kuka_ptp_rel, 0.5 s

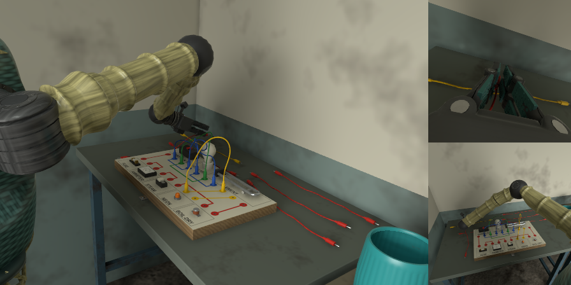R joints 105 9 45 78 -135 -69 -58, 1025 -77 79, 80 -44 -42, -48 -88 -1, 10. Torso joints 575. Base. Camera -364 -817 566, 85 42 -33, 46 -89 5

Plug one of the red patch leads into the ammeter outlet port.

PTP_REL {A1 6.75, A2 6.99, A3 9.53, A4 12.06, A5 22.98, A6 -8.11, A7 -4.49}
GRIP(5.4)
